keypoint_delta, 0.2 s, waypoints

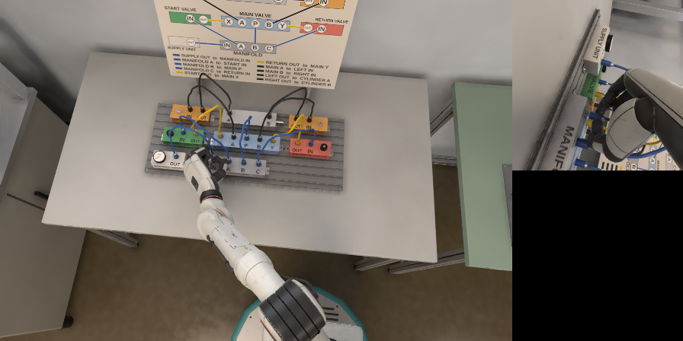R -138 1159 458, 40 45 80, -88 -6 47, 0, tips 25 53 153, 26 81 155, 9 64 89, -14 61 79, -31 59 72. Base. Camera 1230, 0 95 32, 100 0 0

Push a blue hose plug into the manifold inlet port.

R502511498500499500500499500t503519490i504480488m500500500r500500500l501499501 B500501500
